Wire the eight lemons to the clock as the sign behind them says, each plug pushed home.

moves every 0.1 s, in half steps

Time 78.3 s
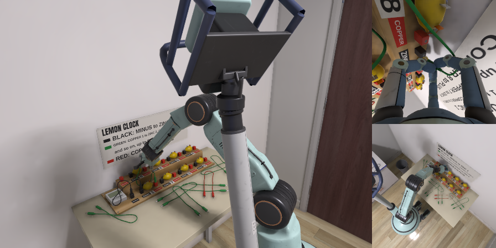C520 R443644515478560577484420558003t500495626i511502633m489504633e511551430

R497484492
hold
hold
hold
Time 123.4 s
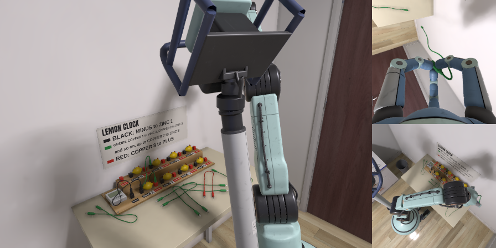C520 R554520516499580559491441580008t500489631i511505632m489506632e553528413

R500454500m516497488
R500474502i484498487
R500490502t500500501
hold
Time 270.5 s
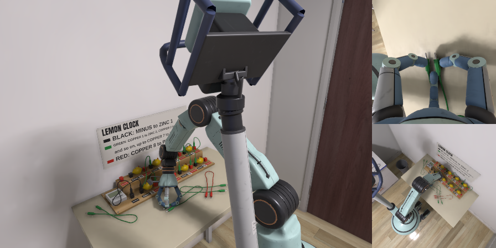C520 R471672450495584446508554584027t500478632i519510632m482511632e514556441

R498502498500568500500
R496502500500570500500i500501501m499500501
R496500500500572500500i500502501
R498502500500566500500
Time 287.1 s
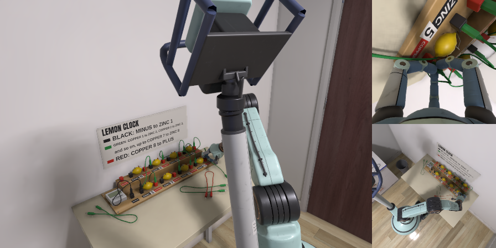C520 R522663550439563548449423537005t500495626i511507632m489507633e554560462

R500488498t500482507i509505500m491505500
R500488500t500490503i509505501m491505501
Ri505502501m495503501
Rt500499500i501500501m499501501
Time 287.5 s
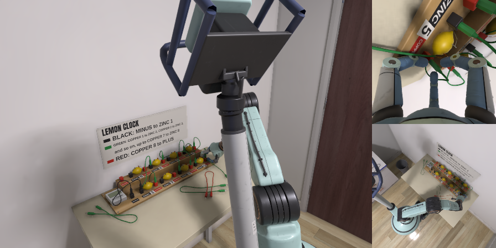C520 R522662550440564548448423537029t500478633i520511632m480512633e554559461

Rm501500500
R502496498i499500500m501499500
R511486491
R520472484
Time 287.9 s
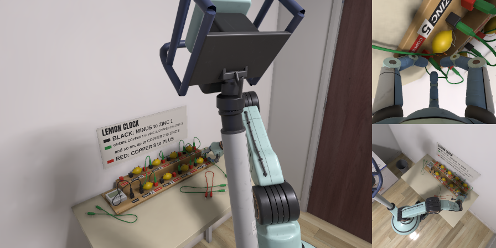C520 R523660549440564548448423537028t500478633i519511633m481511633e554558460

R531458474
R538450465496500500500
R538452459481496506500
R533464456461494513500
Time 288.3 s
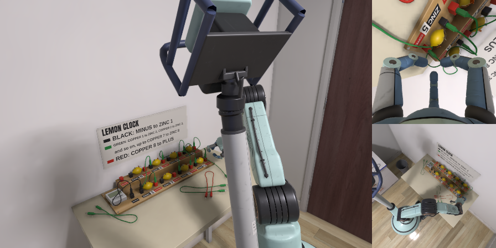C520 R531650541437566541450425544028t500478633i519511633m481511633e557550453

R525482459445492508500
R516496462435492497500
R510506465434492486500
R506510467436494473500
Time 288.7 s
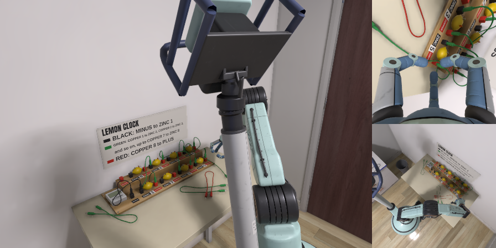C520 R535649531439579504445454570028t500478633i519511633m481511633e560552456

R503514470441496462500
R501514472446500454500
R501516476454504449500
R499516476459506442500
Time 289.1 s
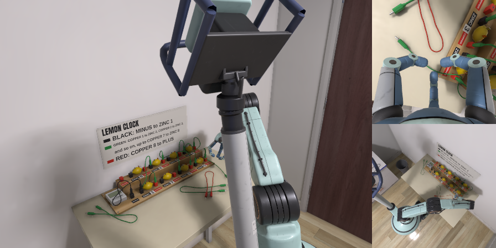C520 R537652524469591472439503579028t500478633i519511633m481511633e555559462

R497518476465508440500
R497518474471510439500
R499518474479508444500
R499516476484506451500
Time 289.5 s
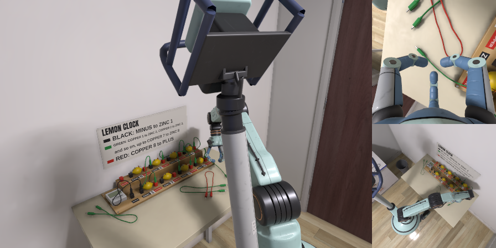C520 R538656518507589456454542578028t500478633i519511633m481511633e545567466

R500516480487506459500
R500514484492504469500
R501508490496502482500
hold
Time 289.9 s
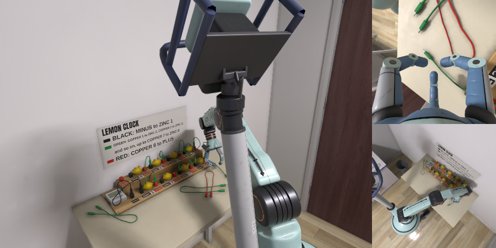C520 R538658515522584451466554577028t500478633i519511633m481511633e540572467

hold
hold
R511510491498502500500
R524522479498506500500
R533530474500508500500
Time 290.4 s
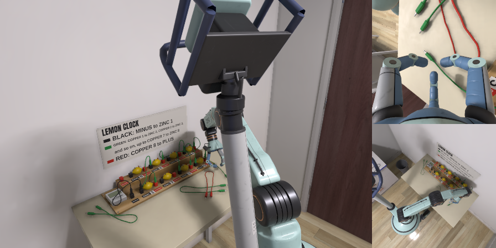C520 R540659514522584450467555577028t500478633i519511633m481511633e541571467

R537534470502510502500
R533536472500510502500
R529536476500508500500
R518534484
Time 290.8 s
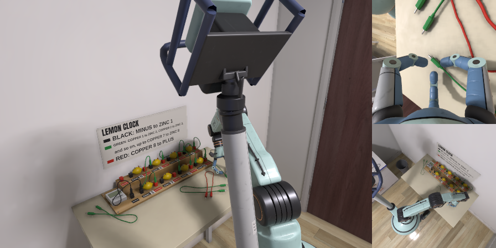C520 R548668507517584449472554579028t500478633i519511633m481511633e544569467

R507530491
R502522496
R500516500
Rm500502501
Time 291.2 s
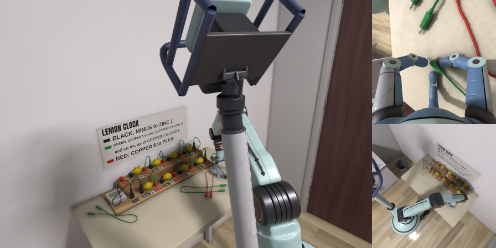C520 R549672506517584449473554580027t500478633i519509631m481509632e545570467

hold
Ri500503502m500504502
Ri500504502m500505502
Rt500505500i496501502m504501502
hold
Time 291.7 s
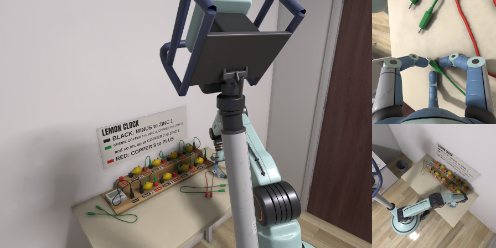C520 R549672506517585450472553580023t500481633i518508632m482508632e545570467

Rt500505500i496500501m504500501
Rt500504500i496500501m505500501
Rt500504500i495500501m505500501
Rt500499500
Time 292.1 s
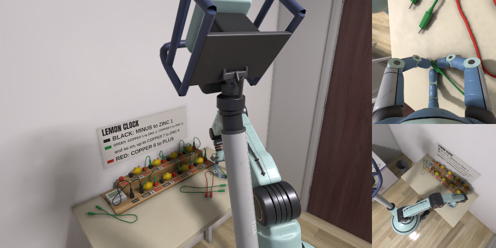C520 R549672506517585449472553580014t500485633i514506632m487506633e545570467

R500510498i495499500m505499500
Ri495499500m505499500
Ri499502500m501502500
Rt500504498i495500497m505500497
